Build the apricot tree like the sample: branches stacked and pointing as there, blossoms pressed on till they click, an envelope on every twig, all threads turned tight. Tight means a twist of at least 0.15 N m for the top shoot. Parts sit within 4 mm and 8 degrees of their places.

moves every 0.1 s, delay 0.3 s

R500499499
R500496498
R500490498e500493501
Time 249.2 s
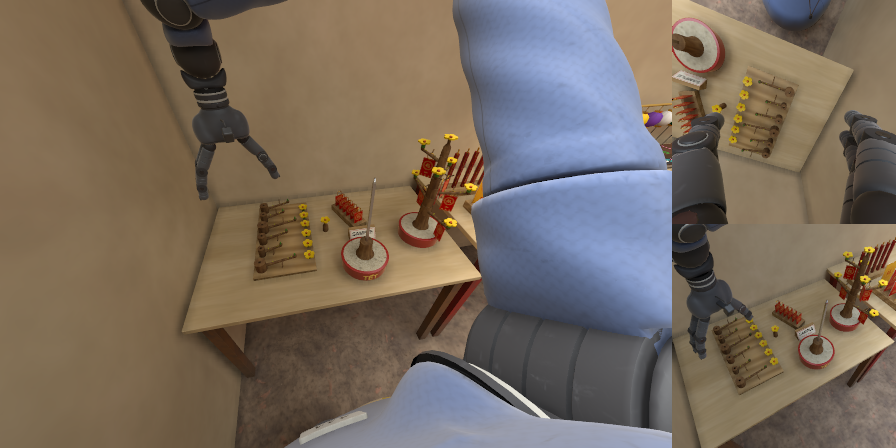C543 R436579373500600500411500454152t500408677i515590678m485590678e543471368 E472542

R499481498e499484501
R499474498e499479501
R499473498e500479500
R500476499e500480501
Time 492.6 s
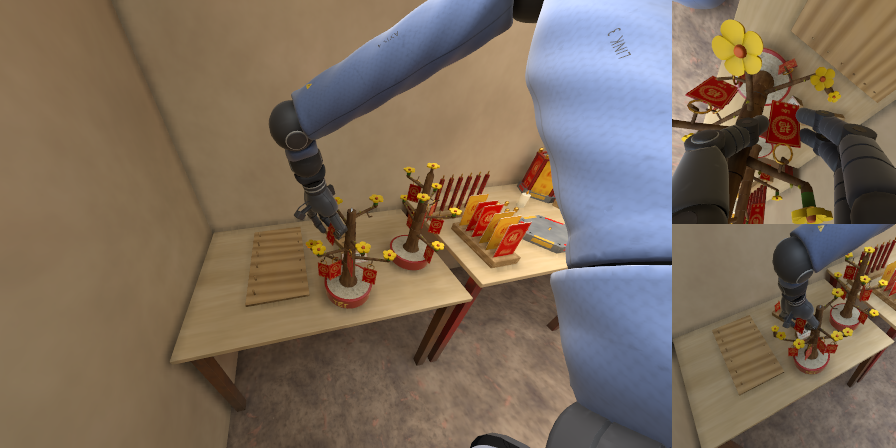C537 R494614387520595523434496575037t500469676i515525677m485531678e569478355 E488537

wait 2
R499498499t500502499m500497499
Rt500501500m500499500
Rt500498500i500502500m500502500
Rt500497500i500503500m500503500
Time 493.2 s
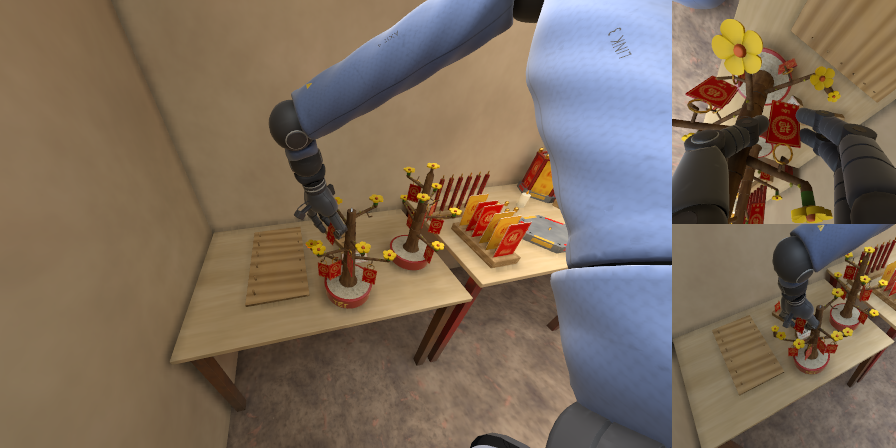C537 R494614387520595523434496575037t500469676i515525677m485531678e569477355 E488537

Rt500496500i500505500m500504500
Ri500506500
Ri500506501m500501500
Ri500505501
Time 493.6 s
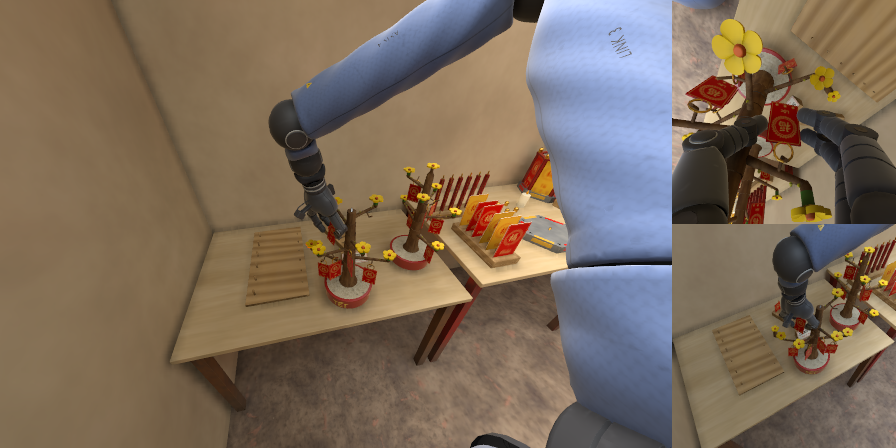C537 R494614387520595523434496575043t500466676i515527677m485534678e569477355 E488537

hold
hold
Ri500501500
Ri500501500
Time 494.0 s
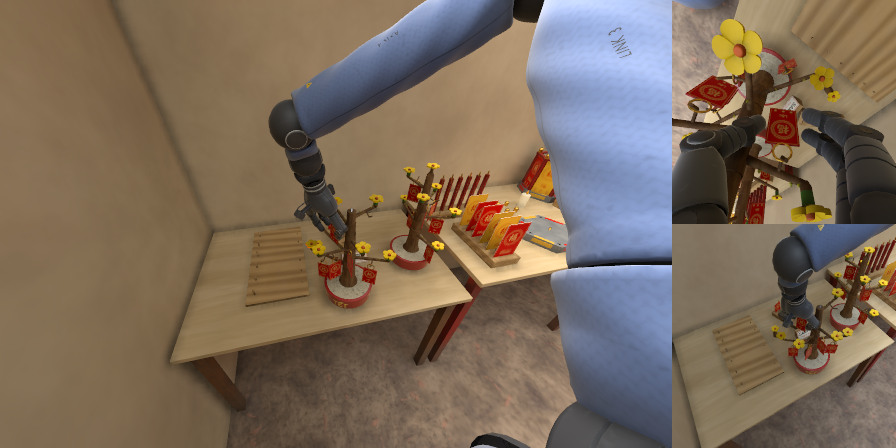C537 R494614387520595523434496575048t500464676i515534678m485535678e569477355 E488537

hold
R497496497t500497500i500503500m500502500
R492491494e495495497
R488484492e493491494
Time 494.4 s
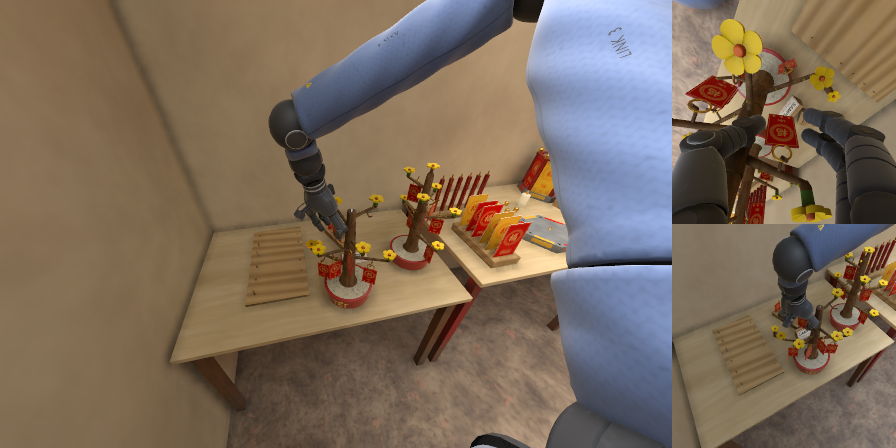C537 R494614387520595523434496575048t500464676i515534678m485535678e569477355 E488537

R488476492e495488492
R491466495e501484488
R496454500e506479483
R500446504e510477479
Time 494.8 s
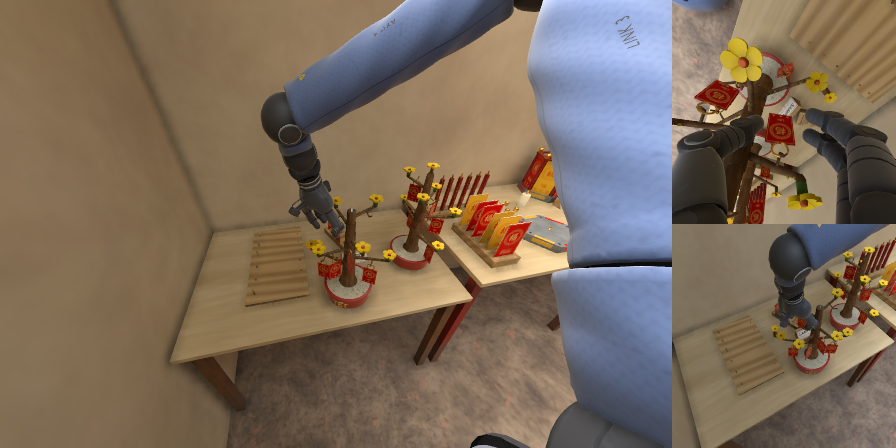C537 R490608385520595523434496575053t500462676i515537678m485537678e567473352 E488537

R503441507e512476477
R502445511500499500500e507475475
R499459517500497500500e495474474
R494478526500493499500e488484486
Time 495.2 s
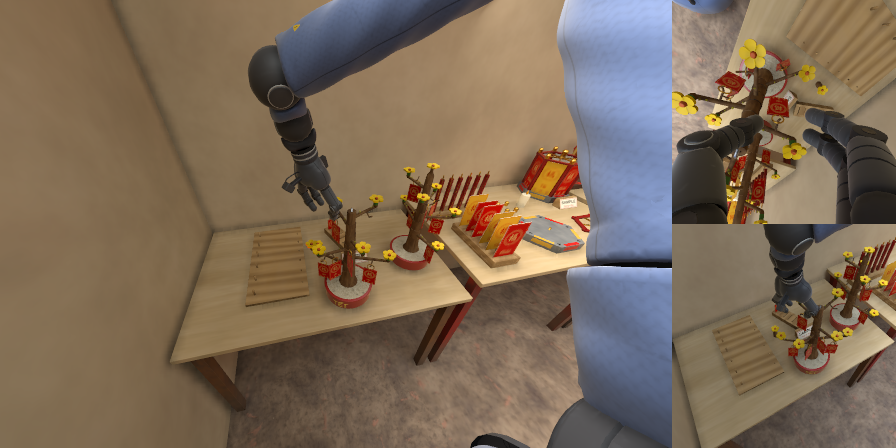C537 R490590386520595523434496575053t500461676i515537678m485537678e569466346 E488537

R488499536500489499500e485503505
R483517543499486499500e487522524
R482528547500484499500e486529530
R481532548501483500500e484527528
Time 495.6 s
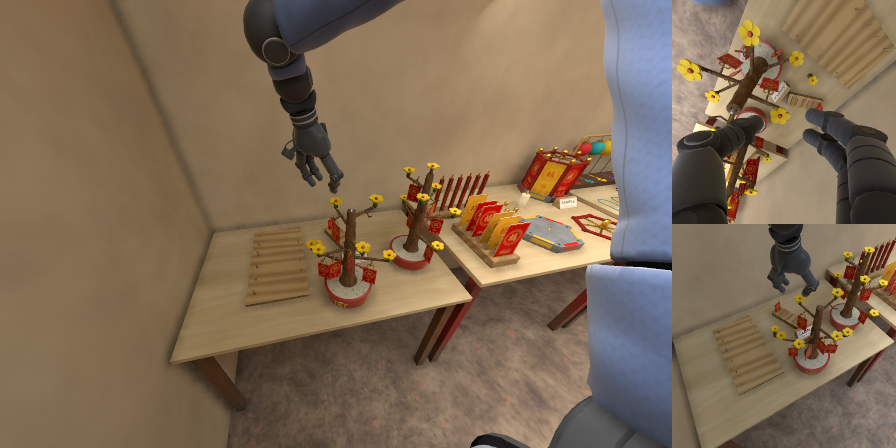C537 R488576398518595524427497568053t500461676i515537678m485537678e567457338 E488537

R481533547501482500500e482527525
R483534545501481499500e488533528
R490538542502479499500e504546535
R499543538503477499500e519554537
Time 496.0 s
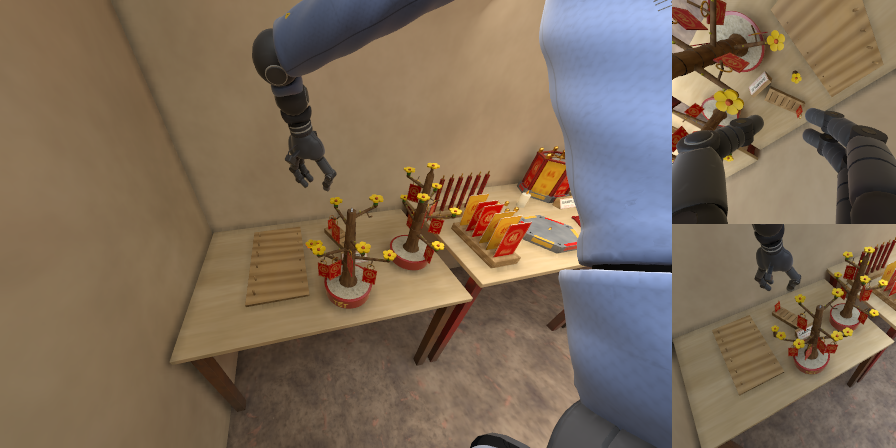C537 R480589418513596526413499548053t500461676i515537678m485537678e559467348 E488537

R510549533503474498500e529554533
R517552528503471498500e530543523
R519553525504470497500e534544520
R520552524505470497500e535548519
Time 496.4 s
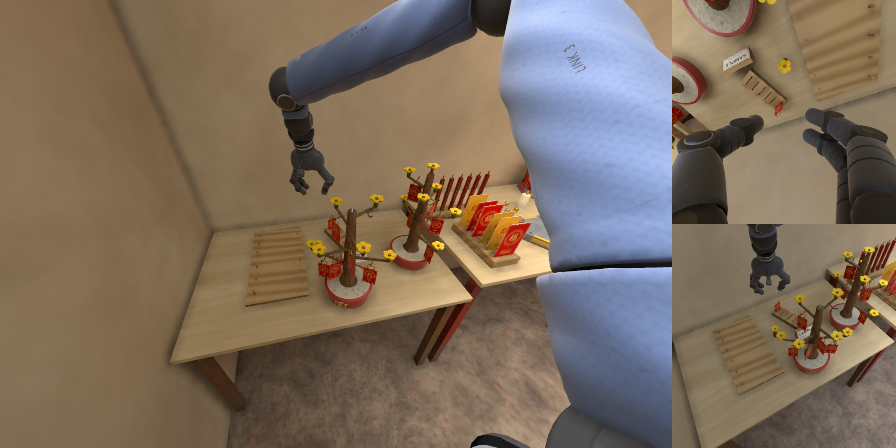C537 R479607435506595531402501517053t500461676i515537678m485537678e564486361 E488537

R520554525506470496500e534547516
R521555525507469496500e535550514
R521555525507470495500e531546511
R522553525507471495500e529546509
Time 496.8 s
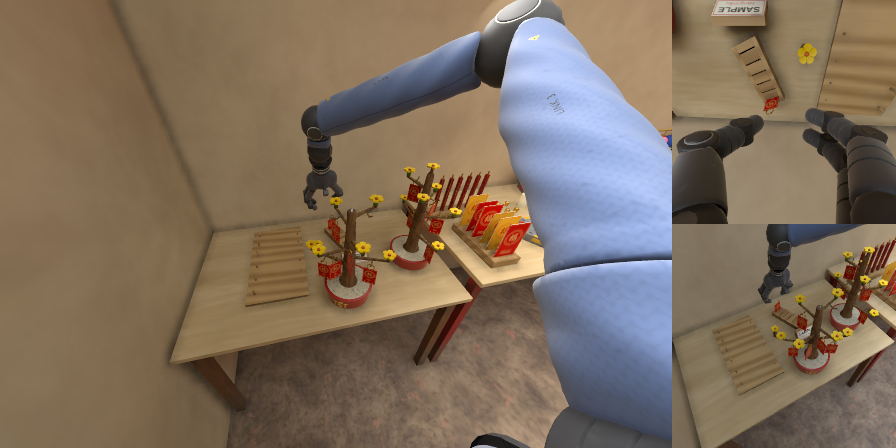C537 R487629447497593536404507475053t500461676i515537678m485537678e576503368 E488537

R520551524508471495500e528549508
R518545521508475495500
R511526511506486498500
hold
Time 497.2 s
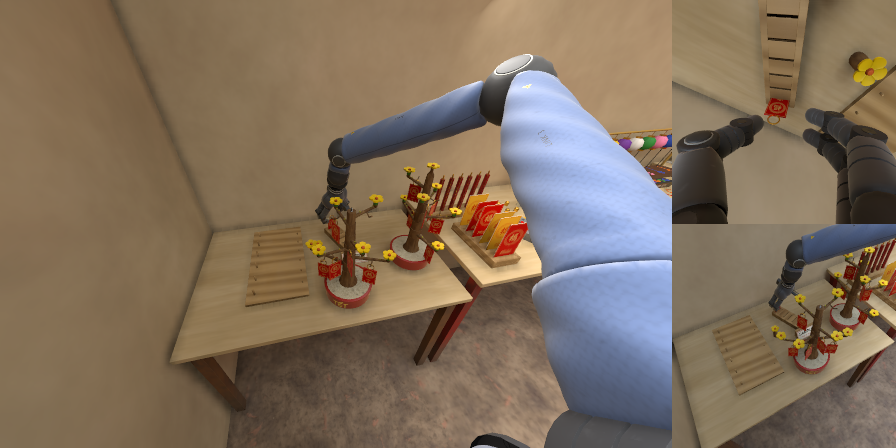C537 R496652458488590541424518437053t500461676i515537678m485537678e587522372 E488537

hold
R499498498
R499499499500500500500
R499500500
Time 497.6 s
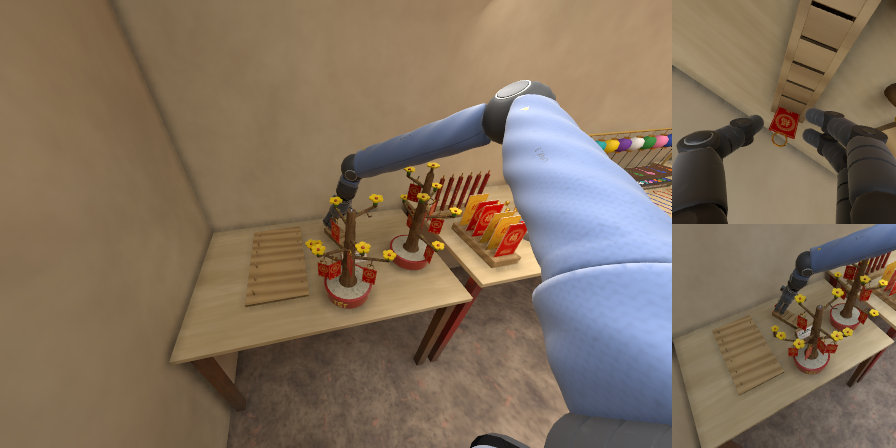C537 R498659461484589544433523430053t500461676i515537678m485537678e591526372 E488537

R497502503499500499500e496512504
R494506506498500499500e494523507
R492509508e494526507
R493510509500500499500e494524506
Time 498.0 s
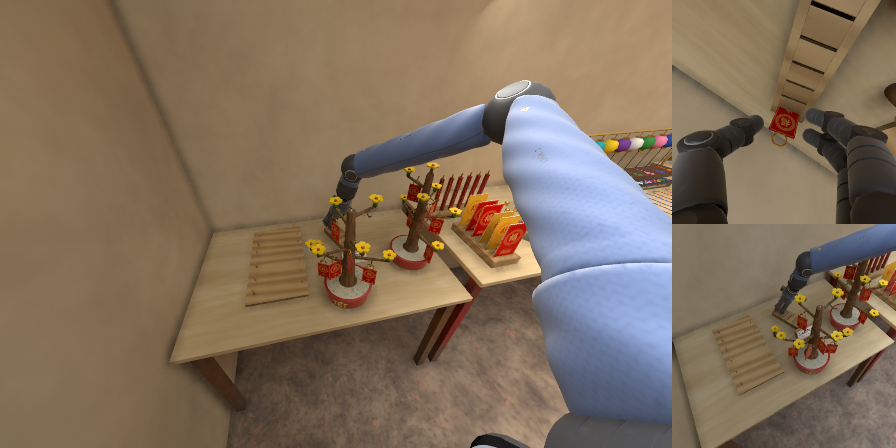C537 R498659462485589543433523429053t500461676i515537678m485537678e590528373 E488537

R494507508e494520505
R494505506e496519504
R497503503500500500500e497514503
R498500501
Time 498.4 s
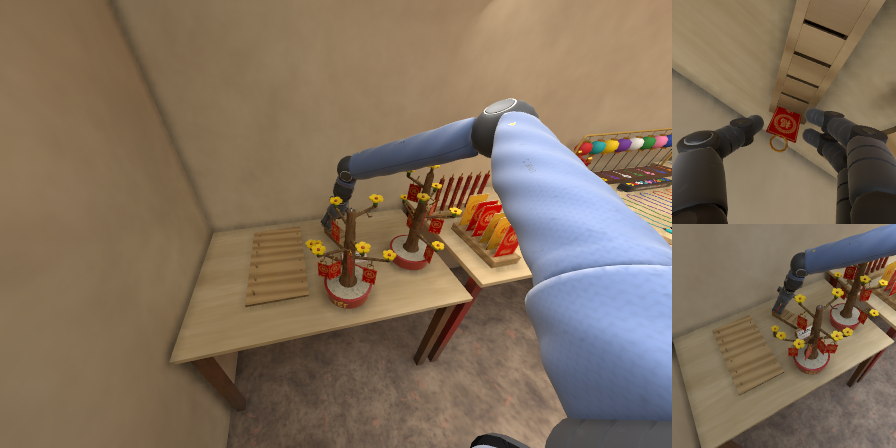C537 R495664466486590542433522429053t500461676i515537678m485537678e588537375 E488537

hold
hold
R499499500t500501500i500499500m500498500
Rt500510500i500495500m500495500
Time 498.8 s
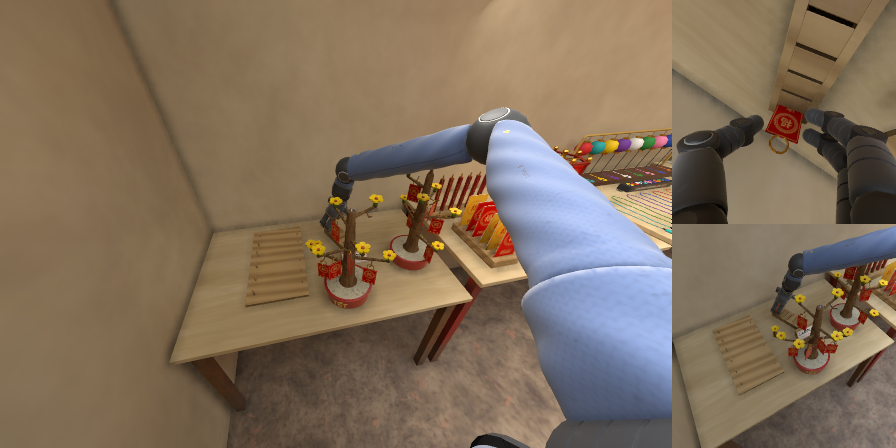C537 R494665467486590542433522429053t500461676i515537678m485537678e588539376 E488537

R499500500t500505500m500495500
Rt500505500i500495500m500495500
Rt500503500i500495500m500495500
Ri500495500m500499500
Rt500502500i500499500m500498500
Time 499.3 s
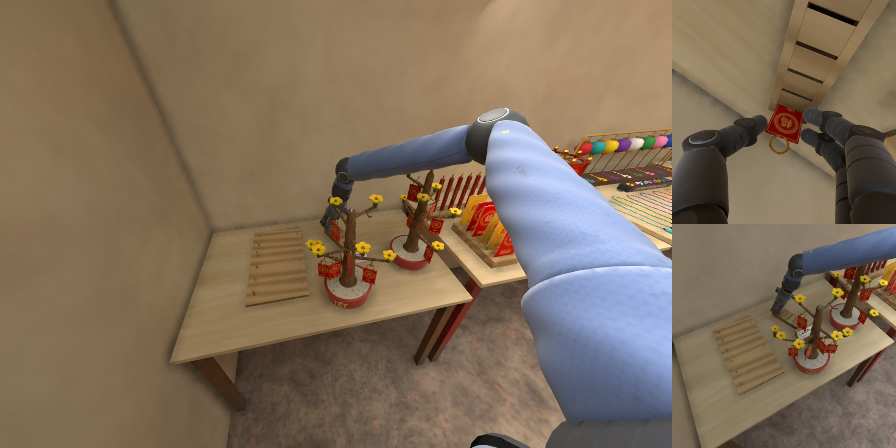C537 R494665467485590542433522429043t500468676i515533678m485533678e587540376 E488537

Rt500503499m500496499
R499496499
R499484499t500505499i500498500m500494499
R499470499t500504499
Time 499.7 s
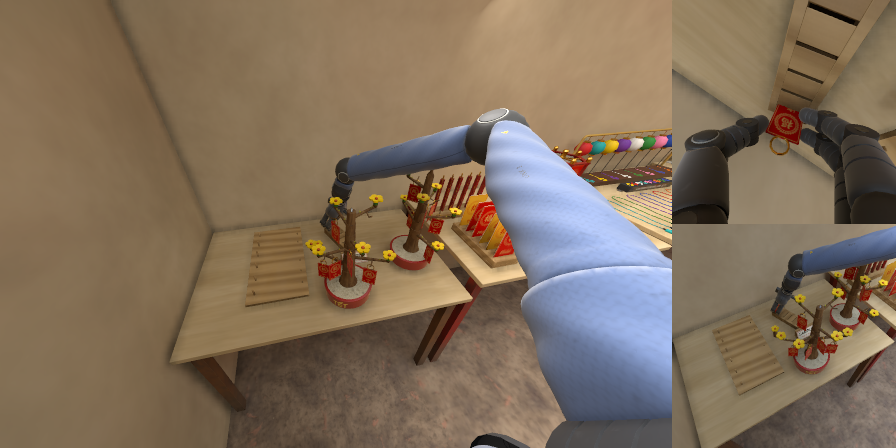C537 R494665467485590542433522429040t500469677i515529678m485532679e587540376 E488537

R499459500
R498454501499501499500e498478496
R497449503e492474497
R495444505498502499500e491472496
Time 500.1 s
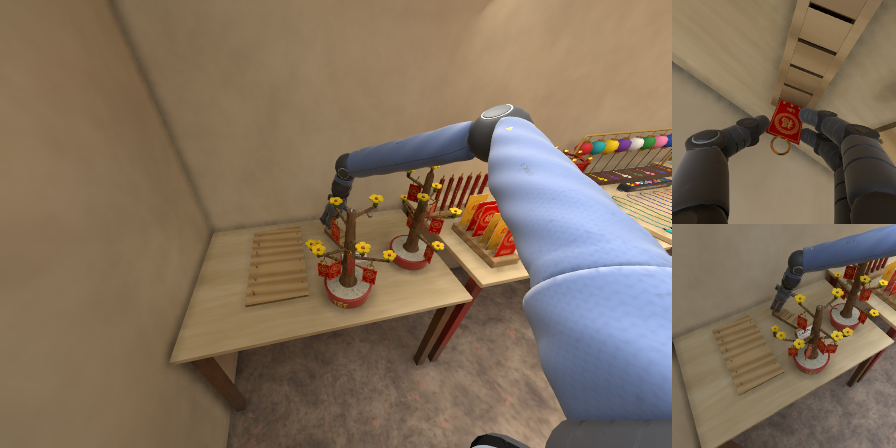C537 R494658467485590542433522429038t500470676i515528678m485532679e589535374 E488537

R495439506498502499500e489472496
R495437506498502499500e487471495
R494436506497502499500e483471495
R495436505497503499500e482472495
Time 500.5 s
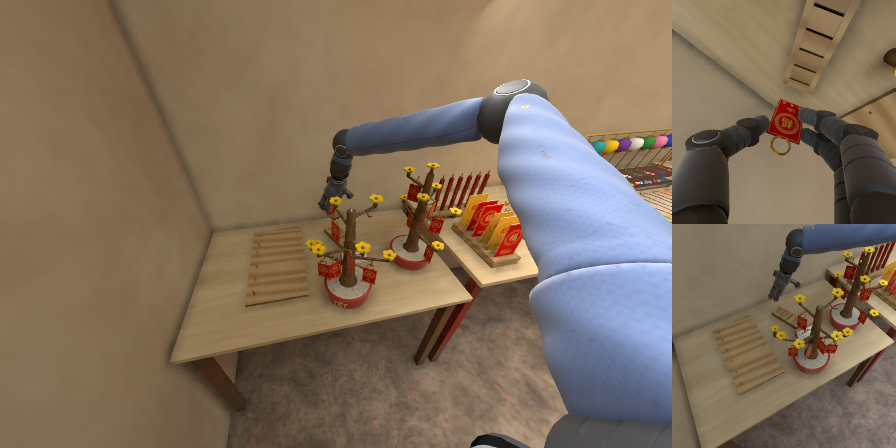C537 R493636469487591540432521430038t500470676i515527678m485532679e587522372 E488537

R498441498498503498500e487473493
R502449487498502498500e495475491
R507457473498502499500
R512464461498503499500
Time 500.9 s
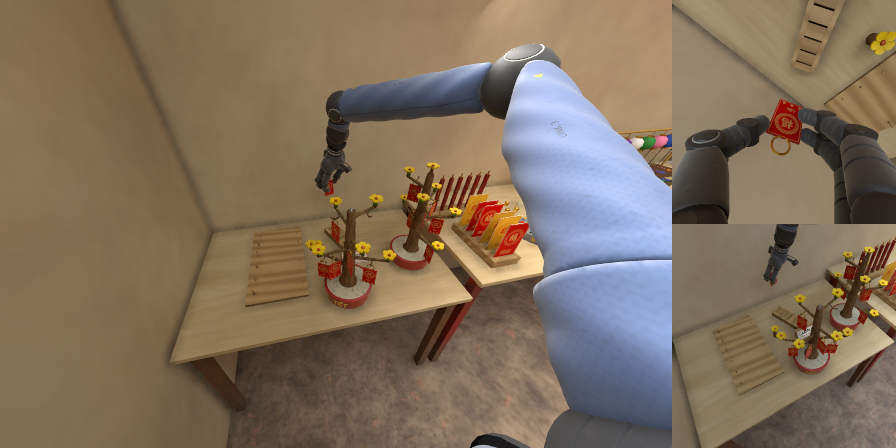C537 R492610472489592538430520432038t500470676i515527678m485532679e582509369 E488537

R516472452498503499500
R518475447497502498500e529483483
R519476444497502498500e529482481
R518476444497502499500e528484481
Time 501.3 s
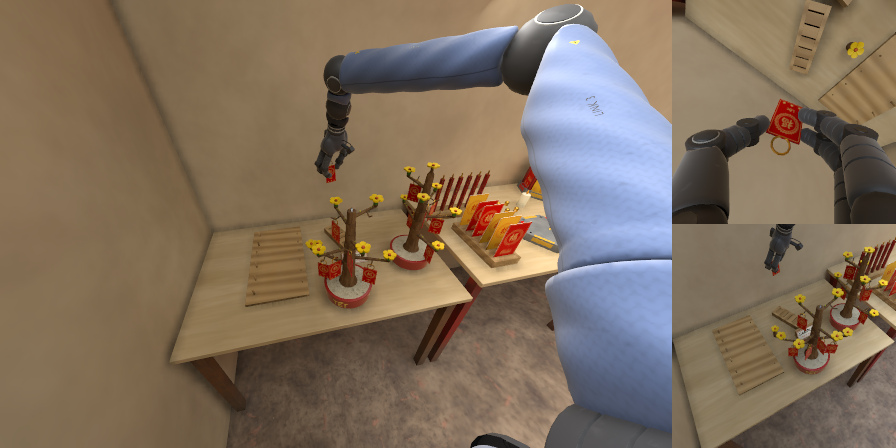C537 R496593459491593536428519434038t500470676i515527678m485532679e591499363 E488537

R519477444497503499500e528486480
R519476445496503499500e526487480
R518476444496502498500e525488480
R518476444497502498500e524488480
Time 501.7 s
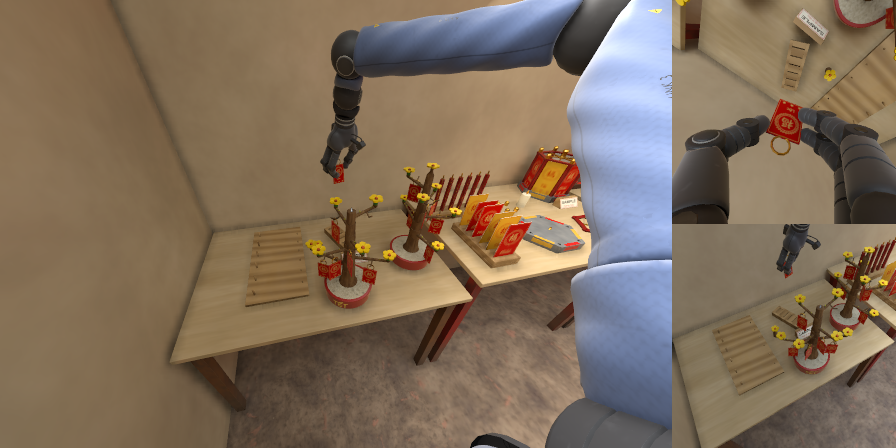C537 R504583437494594534426518435038t500470676i515527678m485532679e604491353 E488537

R519476444497502498500e525488478
R519476443496502499500e524489477
R519476444496503499500e523490477
R518477445497503498500e521489477
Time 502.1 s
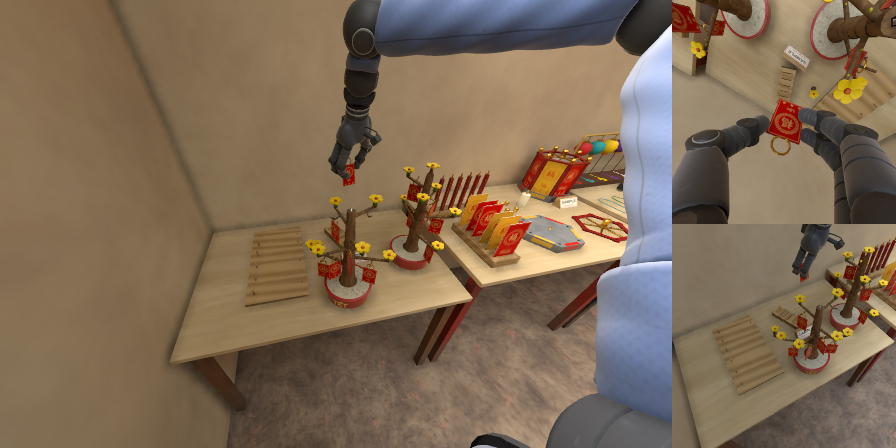C537 R512573414496595532424518438038t500470676i515527678m485532679e615485344 E488537

R517481446497502498500e519486475
R516488449497502498500e517484472
R513503455497503498500e512479471
R510521461496503498500e505475470
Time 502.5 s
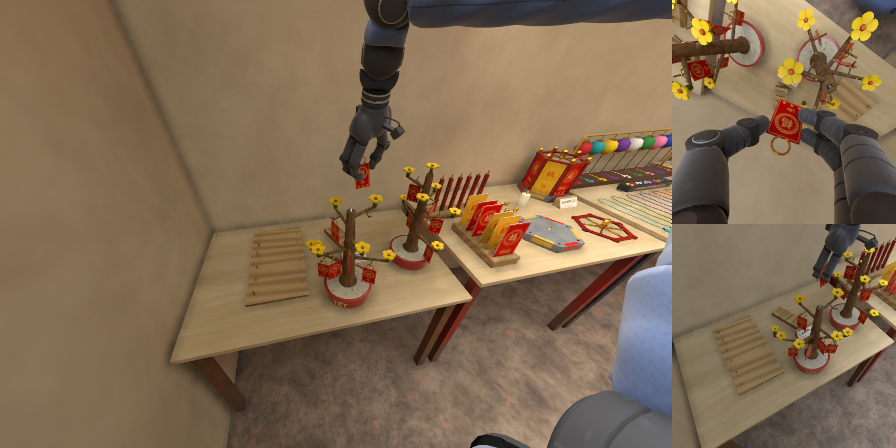C537 R520564391499596529422517440038t500470676i515527678m485532679e624479333 E488537

R506538468e499478477
R504549474497502499500e499496496
R503551479497502499500e500512513
R502548484497502499500e500518520
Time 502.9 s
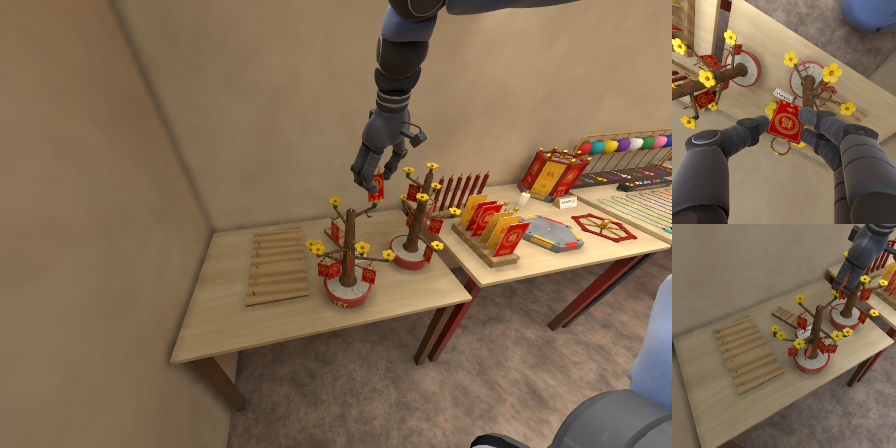C537 R526568373502597526420517442038t500470676i515527678m485532679e626469321 E488537

R500537491e498516518
R497527497499501500500e497513516
R495516505
R494509510
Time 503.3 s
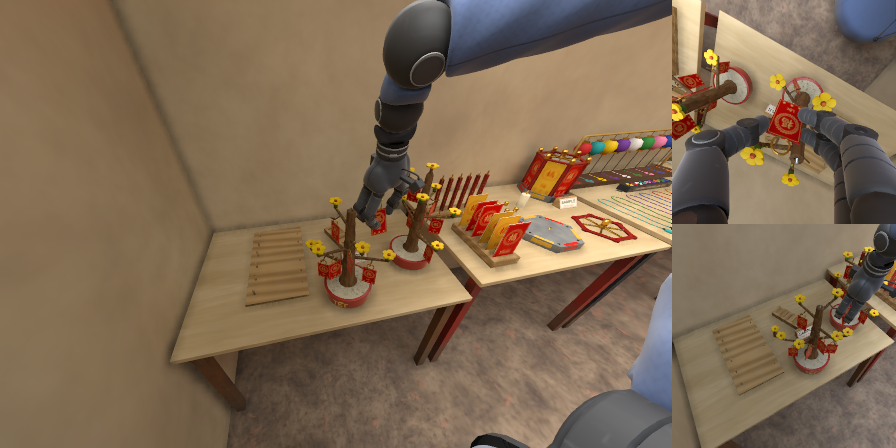C537 R527589366504597522419516444038t500470676i515527678m485532679e624473328 E488537

R496504508
hold
hold
hold
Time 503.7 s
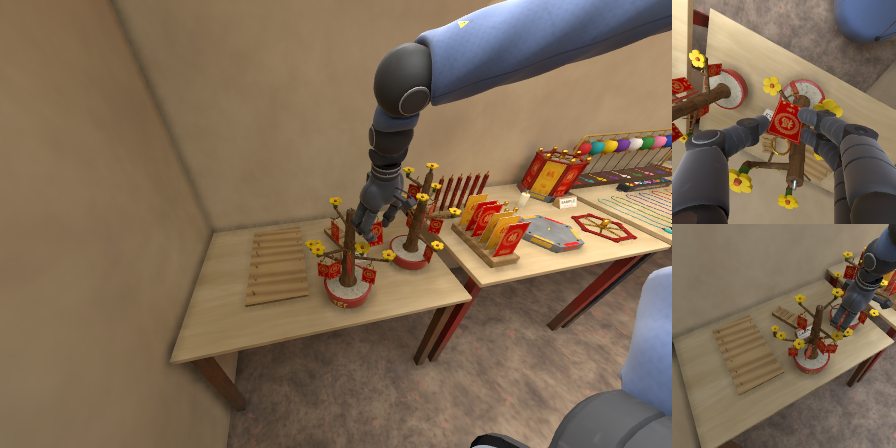C537 R526596368504598522418516445038t500470676i515527678m485532679e621475332 E488537

R499499499
hold
hold
R499499498
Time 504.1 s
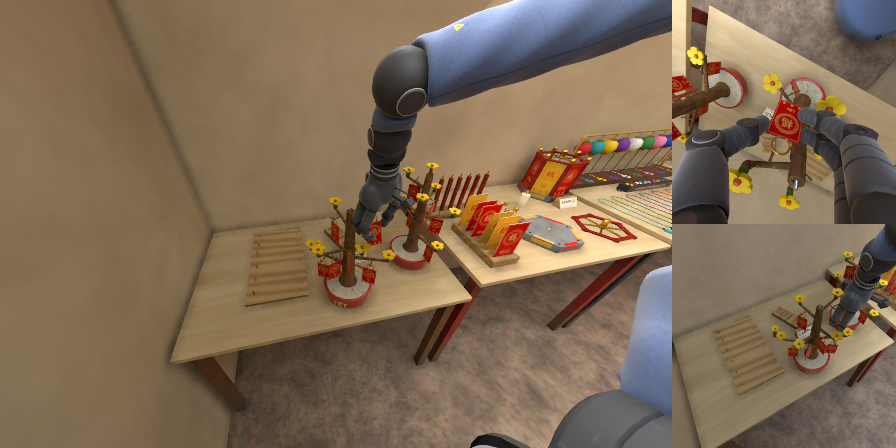C537 R526596369504597522418516444038t500470676i515527678m485532679e621476332 E488537

hold
R499499499
hold
R499499499
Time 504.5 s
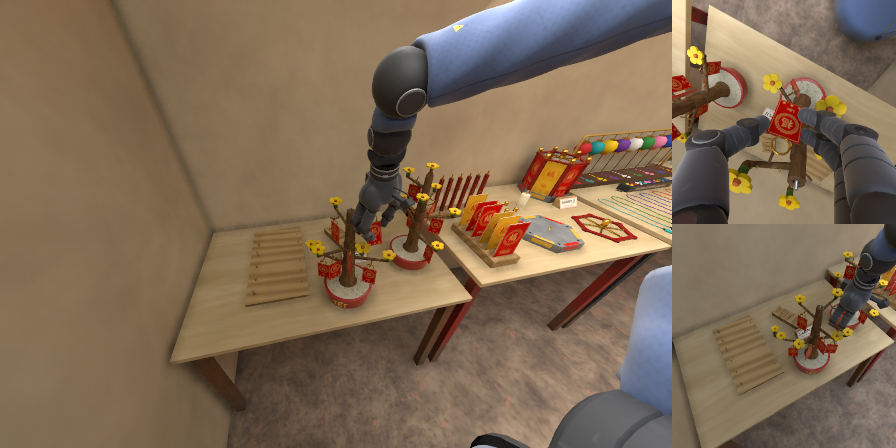C537 R526597369504597522418516444038t500470676i515527678m485532679e621476332 E488537

R498499502
R498500508500500501500
R498502511500500502500
R498504510
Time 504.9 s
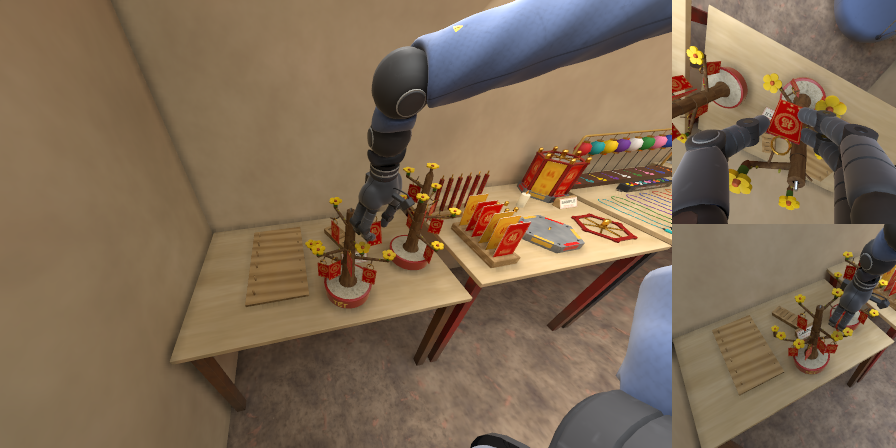C537 R525597369504597522418516444038t500470676i515527678m485532679e621476333 E488537

R497505508500501501500
R496506506e499505505
R497507505e499504505
R497507505
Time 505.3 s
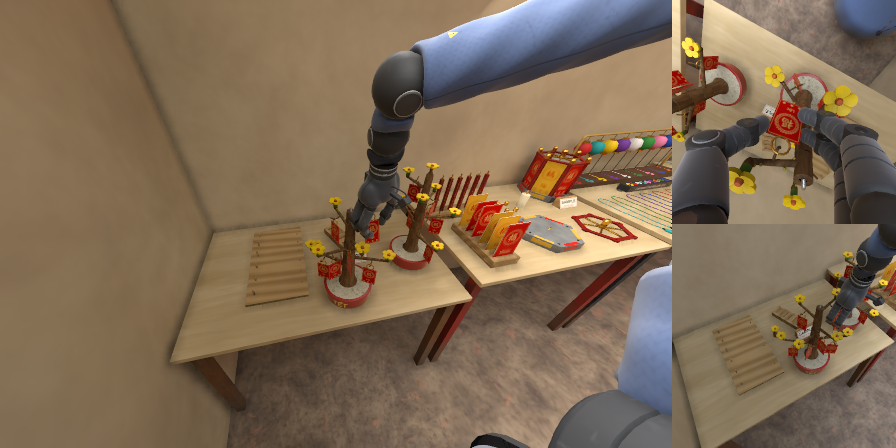C537 R524599374502598521418514445038t500470676i515527678m485532679e622479335 E488537

R498505504
hold
hold
R499498498
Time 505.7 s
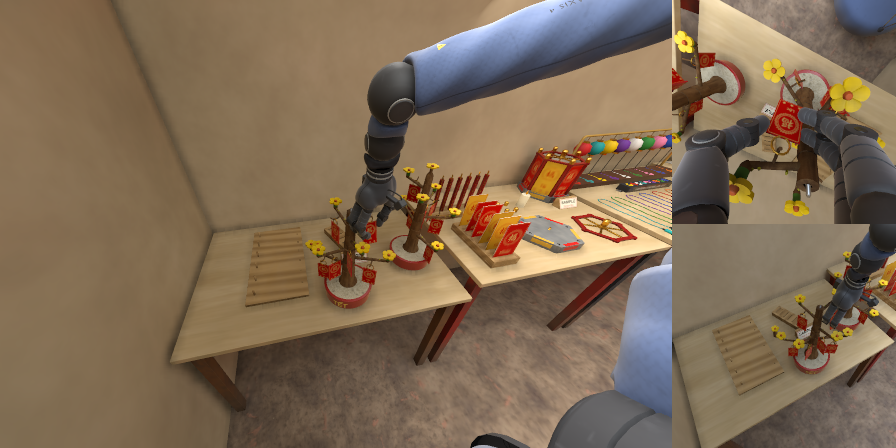C537 R524602377502598521418514445038t500470676i515527678m485532679e620480337 E488537

hold
hold
R499498499t500502500m500495499
Rt500501500m500498500
Rt500499500i500501500m500501500
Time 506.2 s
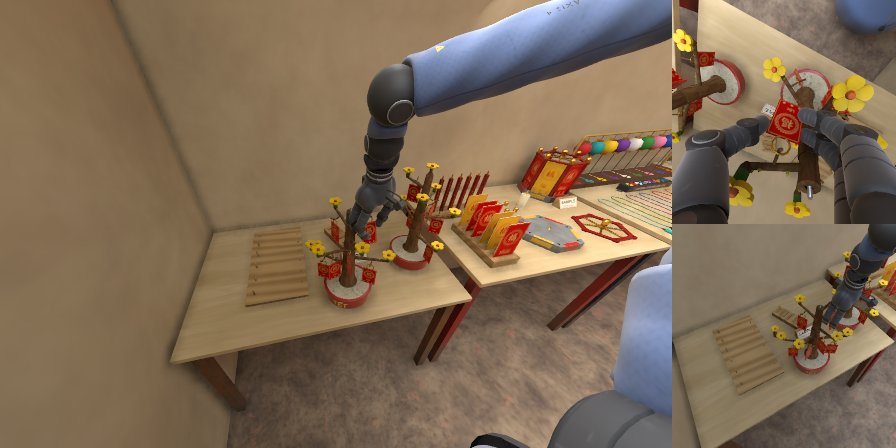C537 R524602377502598521418514445038t500470676i515527678m485532679e620480337 E488537

R499498499t500498500i500503500m500502500
Rt500497500i500504500m500503500
Rt500496500i500505500m500504500
Ri500505500m500502500
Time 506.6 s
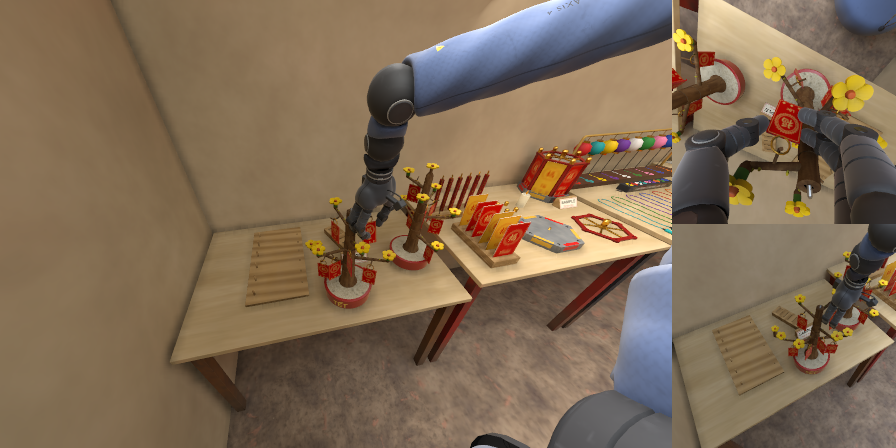C537 R524602377502598521418514445040t500468677i515528678m485534679e620480337 E488537

Rm500500499
Rt500499500
hold
R499498498
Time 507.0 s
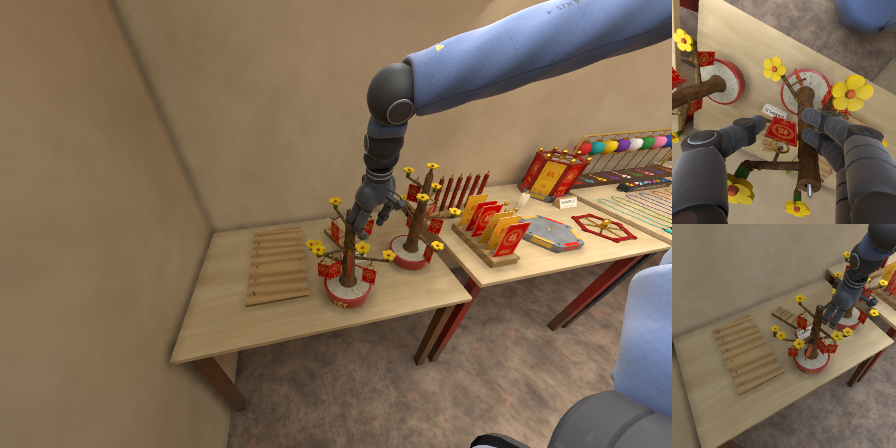C537 R524602377502598521418514445048t500464677i515534678m485536679e620480337 E488537

hold
hold
hold
R501492495t500502500i500499500m500499500
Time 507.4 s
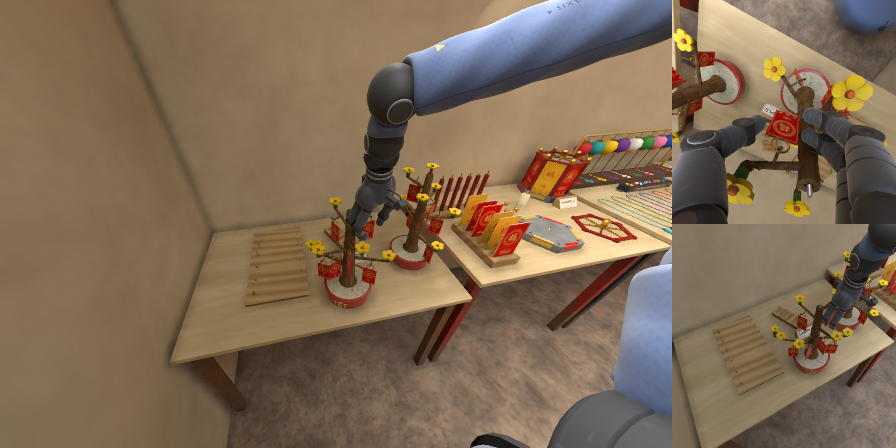C537 R524602377502598521418514445049t500464677i515535678m485535678e620480337 E488537

R502484491t500505499i500497500m500497500
R500478487500499500500t500501500i500499500m500499500
R496475486499498500500t500504499i500497499m500497499e503489487
R488468486497497499500t500500501i500499500m500498500
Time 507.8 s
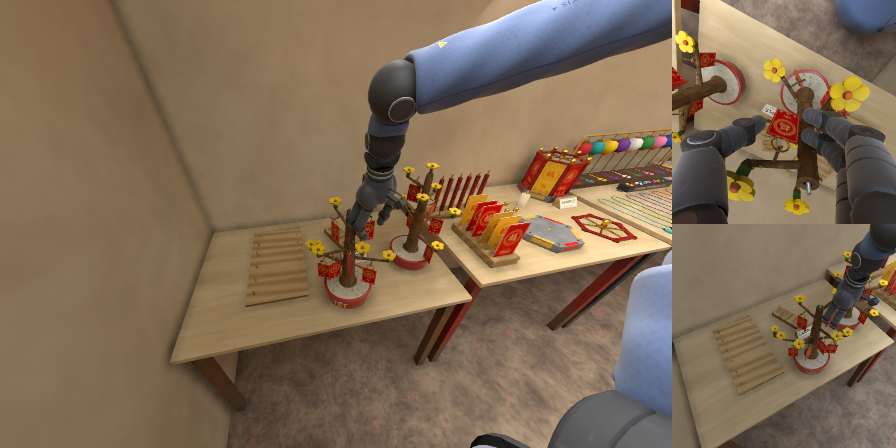C537 R524599375502598522418514445046t500466677i515534678m485534678e622479334 E488537

R480462484496496499500t500502500i500498500
R471458485494495499500t500499501i500500501
R466459487493494499500t500499500e476478495
R463467497494493499500e471481500
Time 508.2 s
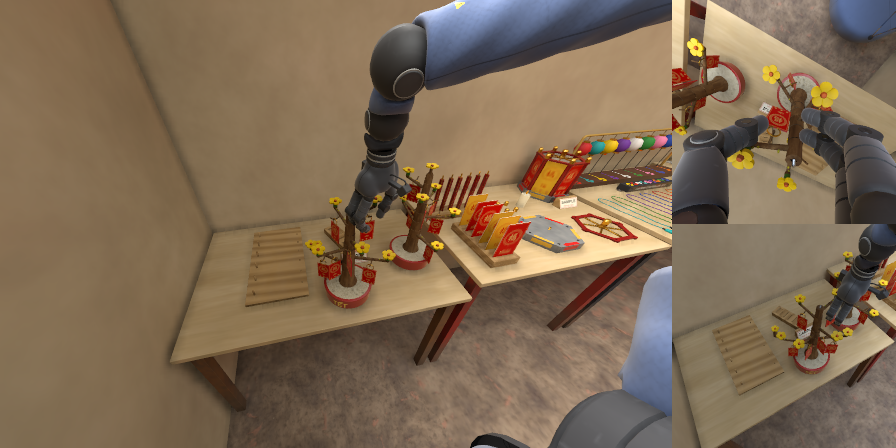C537 R520586369501598519420512441042t500468677i515532678m485532678e620471330 E488537

R462478507495492500500e468488508
R463493522496492500500e465497518
R463505534497493500500e461503524
R463513541499493500500e459508527
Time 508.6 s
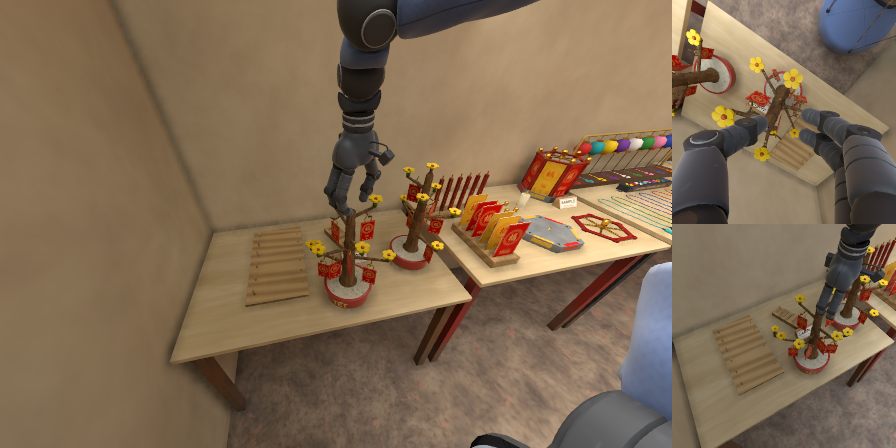C537 R506573368501599511427508433043t500467677i515532678m485532678e607463330 E488537

R463516544500492500500e458510527
R464516544500492500500e458512526
R464516545500493500500e456513525
R464516545500493500500e455514523
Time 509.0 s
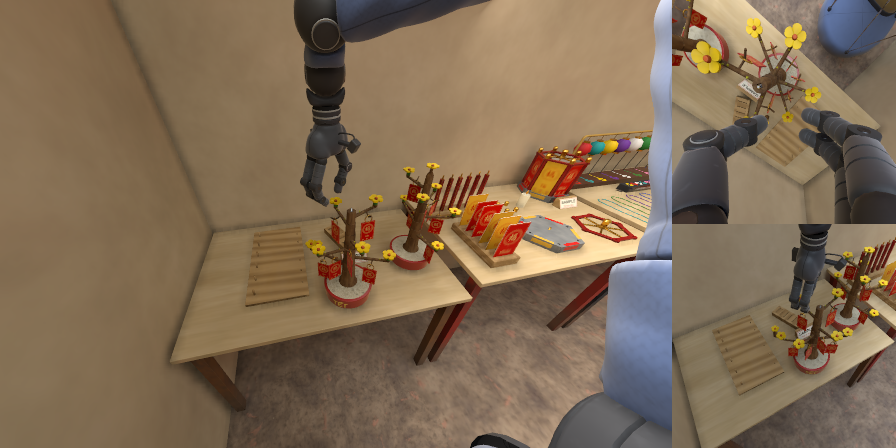C537 R490577384501600507435506425043t500467677i515532678m485532678e589464339 E488537

R464517545501493500500e455516522
R465519544501492500500e455519521
R469521540501492500500e459520520
R479529534500493500500e469523519
